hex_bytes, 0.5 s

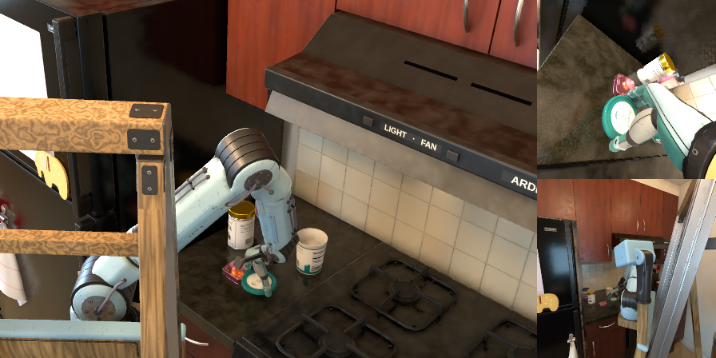R 33 1155 1442, 11 99 8, -46 -2 88, 91, tips 14 -6 125, 21 101 125, 4 101 125, -12 96 122, -28 96 106. Camera 2127, 3 50 86, 100 -5 0

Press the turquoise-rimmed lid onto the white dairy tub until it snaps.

2D79905617B67A687F33C800800800800800800800800800800800800800800800
